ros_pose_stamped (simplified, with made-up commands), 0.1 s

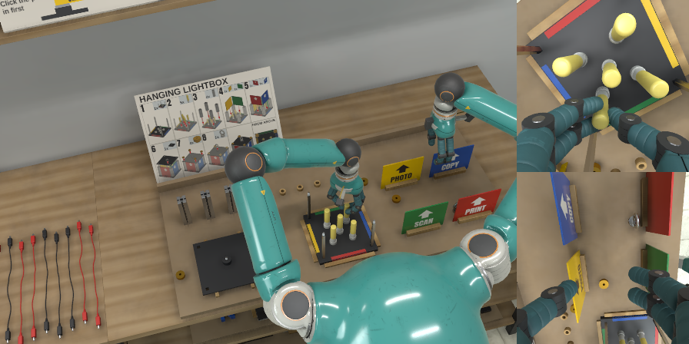R 458 -278 219, 0 0 -100, -100 3 0, 50, tips 0 -34 146, 12 33 147, -12 33 147. L 427 -14 100, 0 -2 -100, 57 82 -2, 3, tips 0 12 145, 12 -8 146, -12 -9 146. Base. Camera -558 350 1549, 63 -8 -77, -22 -97 -8
right_pose: {position: {x: 0.4585, y: -0.2778, z: 0.2191}, orientation: {x: 0.696, y: -0.718, z: 0.001, w: 0.002}}
right_gripper: {position: 0.0504}
right_thumb: {thumb_x: 0.0000, thumb_y: -0.0343, thumb_z: 0.1458}
right_index: {index_x: 0.0115, index_y: 0.0335, index_z: 0.1472}
right_middle: {middle_x: -0.0115, middle_y: 0.0329, middle_z: 0.1469}
left_pose: {position: {x: 0.4267, y: -0.0144, z: 0.1004}, orientation: {x: 0.299, y: 0.954, z: -0.012, w: 0.004}}
left_gripper: {position: 0.0034}
left_thumb: {thumb_x: 0.0000, thumb_y: 0.0119, thumb_z: 0.1449}
left_index: {index_x: 0.0115, index_y: -0.0078, index_z: 0.1459}
left_middle: {middle_x: -0.0115, middle_y: -0.0095, middle_z: 0.1462}
base: {forward: 0.0000, left: 0.0000, turn_left: 0.000}

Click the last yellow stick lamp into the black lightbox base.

right_pose: {position: {x: 0.4588, y: -0.2779, z: 0.2187}, orientation: {x: 0.696, y: -0.718, z: 0.000, w: 0.002}}
right_gripper: {position: 0.0506}
right_thumb: {thumb_x: 0.0000, thumb_y: -0.0337, thumb_z: 0.1457}
right_index: {index_x: 0.0115, index_y: 0.0336, index_z: 0.1472}
right_middle: {middle_x: -0.0115, middle_y: 0.0328, middle_z: 0.1468}
left_pose: {position: {x: 0.4264, y: -0.0134, z: 0.0904}, orientation: {x: 0.299, y: 0.954, z: -0.011, w: 0.002}}
left_gripper: {position: 0.0000}
left_thumb: {thumb_x: 0.0000, thumb_y: -0.0010, thumb_z: 0.1392}
left_index: {index_x: 0.0115, index_y: 0.0008, index_z: 0.1422}
left_middle: {middle_x: -0.0115, middle_y: 0.0030, middle_z: 0.1407}
base: {forward: 0.0000, left: 0.0002, turn_left: 0.000}
